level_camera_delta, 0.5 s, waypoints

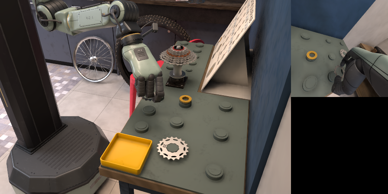R 0 469 672, 0 100 -3, 43 -3 -90, 24, tips 22 26 129, 22 86 130, 8 52 83, -14 49 73. Camera 530, -1 57 82, 100 3 0

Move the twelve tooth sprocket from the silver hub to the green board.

R499545499497500504496t500501499i501496499m500500500r500500501
